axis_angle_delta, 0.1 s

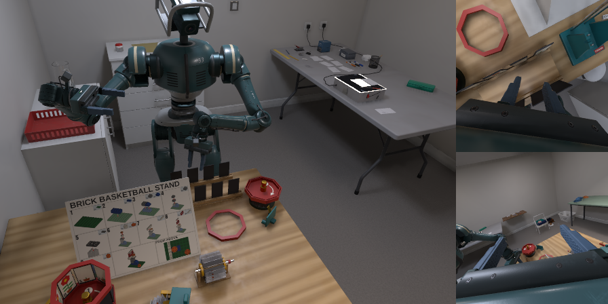R 541 -254 1314, 21 97 -7, 98 -22 -5, 110. L 414 8 933, 25 -17 -95, -50 -87 2, 44. Base. Camera 1530 -75 1789, -80 16 -57, 17 98 3

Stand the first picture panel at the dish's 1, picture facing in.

right position: 0.0 0.0 0.0; rotation: 0.22 0.13 -0.97 0.1
left position: 0.0 0.0 0.0
base: 2.0 -1.8 4.0
